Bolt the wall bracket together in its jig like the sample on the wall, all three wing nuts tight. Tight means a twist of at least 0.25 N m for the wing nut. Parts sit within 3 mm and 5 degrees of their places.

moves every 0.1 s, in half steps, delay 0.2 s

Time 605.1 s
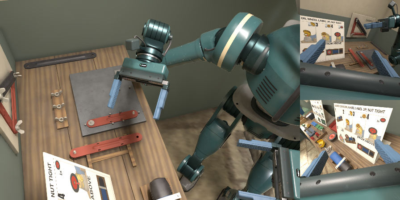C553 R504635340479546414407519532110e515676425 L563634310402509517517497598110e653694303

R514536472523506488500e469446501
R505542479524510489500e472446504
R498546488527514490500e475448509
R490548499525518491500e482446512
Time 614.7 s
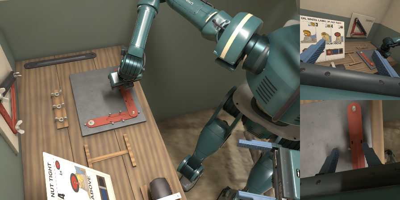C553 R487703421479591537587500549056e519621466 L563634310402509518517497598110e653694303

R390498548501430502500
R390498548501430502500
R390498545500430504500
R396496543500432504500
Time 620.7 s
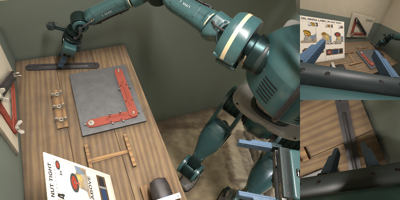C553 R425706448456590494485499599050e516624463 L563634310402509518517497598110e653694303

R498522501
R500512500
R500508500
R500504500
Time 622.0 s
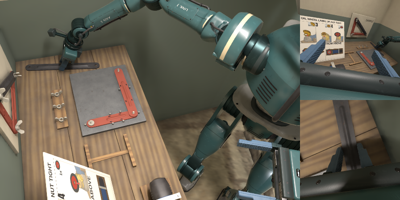C553 R425713448456590494484499599034e514627460 L563634310402509518517497598110e653694303

hold
R500486500
R500468500
R504444498500498500500e521484523
R513430491500494500500
R529438478501482502500
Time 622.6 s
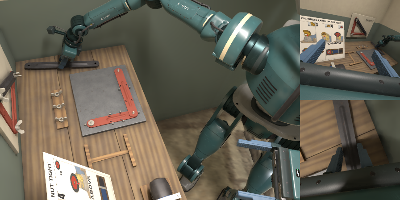C553 R425709448457590494484499599034e515625461 L562634310402510518517497598110e653694303

R550458462501468502500
R571480441500452500500
R585492429500442500500
R597498423500436500500
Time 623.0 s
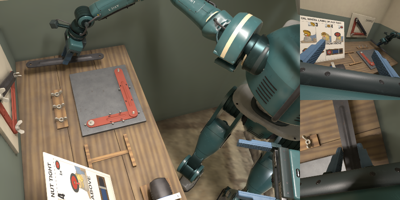C553 R433698442458590487467498594034e522620468 L562634310402509518517497598110e653694303

R600500424500436500500e537490526
R600502424500436500500e529498521
R600504424500436500500e526502518
R592504430500442500500e518504513
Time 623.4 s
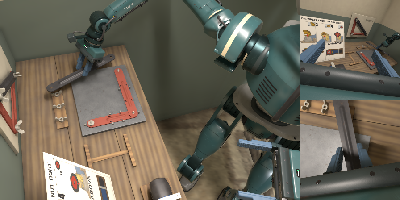C553 R454697425468590469427498569034e530615474 L562634310402509518517497598110e653694303

R580506438501448502500
R559506454500462500500
R536504474500478500500
R518502488500490500500
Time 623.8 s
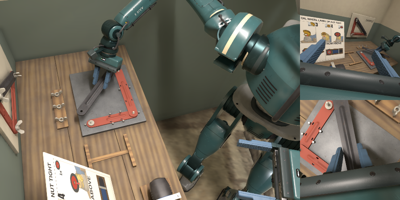C553 R473699411483590459406497534034e534615477 L562634310402509518517497598110e653694303

hold
R500498500
hold
hold
hold
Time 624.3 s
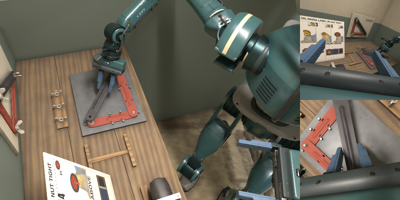C553 R476699409486590458404498527034e534616477 L562634310402510518517497598110e653694303

R502508499498500496500
R504518498497500495500
R501522497
R500518500
R500514500
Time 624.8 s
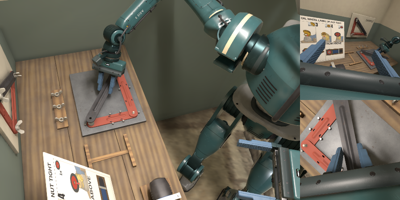C553 R476702409488589457404500527034e533616476 L562634310402510518517497598110e653694303

R500510500
R501510502
R501510502
R500510500
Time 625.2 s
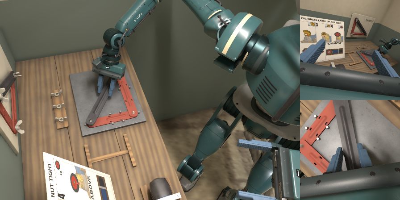C553 R476705409488590457404500527034e532617475 L562634310402510518517497598110e653694303

R500512500
hold
hold
hold
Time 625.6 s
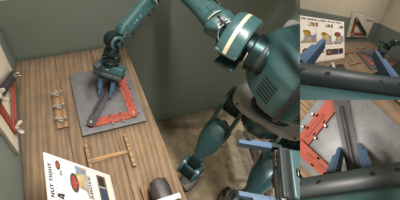C553 R476708409488589457404500527034e530618475 L563634310402509518517497598110e653694303

hold
R500502500500500500514
R500502500500500500512
R500502500
hold
R500492500
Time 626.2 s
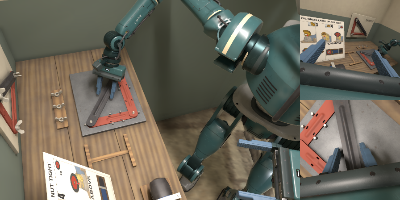C553 R476708409488589457404500527046e530618475 L563634310402509518517497598110e653694303

R500474500
R498456501499506498478
R492442502501518497500e518484508
R480448502505538497500e510478501
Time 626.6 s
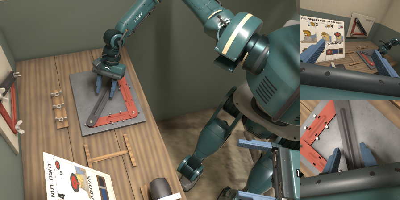C553 R476704409488589457404500528042e531617475 L562634310402509518517497598110e653694303

R467470502507562496500e492478489
R460488501508578493500e479482482
R459498504505582493500e469494476
R457500505504586491500e463508474
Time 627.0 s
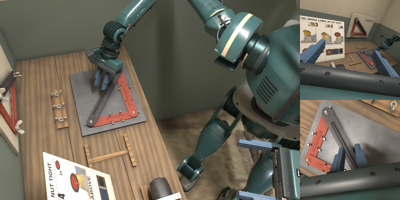C553 R471696409476591467419500559024e533613475 L563634310402509517517497598110e653694303

R457502505503594489500e458522473
R455502506502602487500
R455502506501610486500
R457502505499610485500
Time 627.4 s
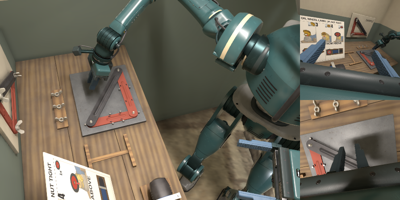C553 R461696410468594490474501596024e525614470 L563634310402510517517497598110e653694303

R458502502495610487500
R459502499493608488500
R459502499490608490500
R460504497488608491500
